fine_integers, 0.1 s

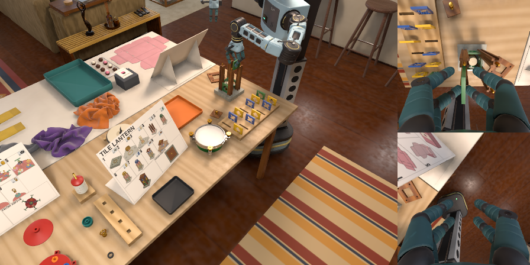R 379 -320 275, 1 0 -100, -31 -95 -1, 36, tips 19 -26 131, 19 26 131, -19 26 131, -19 -25 131. L 416 221 258, 0 0 -100, 48 -88 0, 31, tips 19 23 131, 19 -24 131, -19 -10 127, -19 9 127. Base. Camera 979 1539 1157, -17 -67 -72, -97 26 -1
37902,-31964,27475,-30997,4845,-86,3606,1862,-2601,13117,1857,2625,13129,-1857,2591,13113,-1857,-2547,13082,41576,22064,25787,-30397,-7787,2,3085,1857,2325,13136,1857,-2380,13095,-1857,-956,12729,-1857,911,12682,0,0,0

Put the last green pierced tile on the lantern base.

37888,-31959,27481,-30997,4846,-96,3627,1862,-2639,13096,1857,2650,13083,-1857,2517,13090,-1857,-2569,13082,41588,22051,24246,-30396,-7787,4,3121,1857,2404,13130,1857,-2387,13091,-1857,569,11912,-1857,-603,11841,-2,-1,1
